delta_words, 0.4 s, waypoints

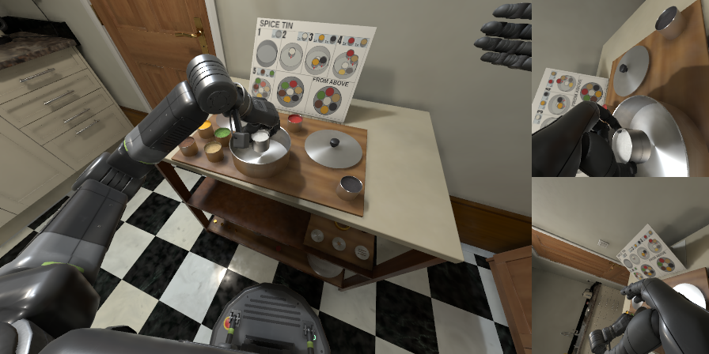R 322 50 266, -99 -11 5, 2 27 96, 96, tips 15 -12 123, 21 106 124, 4 106 125, -13 107 122, -28 104 102. L -19 331 401, -14 93 34, -93 0 -37, 32, tips 15 -13 124, 15 -76 125, 6 -45 62, -10 -43 56, -22 -42 50. Camera 430, -1 79 61, 100 2 0

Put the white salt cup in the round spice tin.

R right 0 tipaway 0 L down 39 tipaway 0 close 15t500488498i501512498m500500500r500500500l501501501
